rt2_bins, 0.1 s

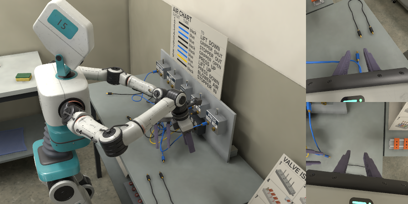R 479 -464 1079, 27 -4 -96, -14 -99 0, 45. L 450 -258 932, -19 -58 -79, -95 30 1, 45. Base. Camera -124 -1472 2010, 34 78 -52, 92 -39 1

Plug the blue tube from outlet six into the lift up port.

0 128 128 128 128 128 128 164 128 128 124 128 128 128 166 128 128 128
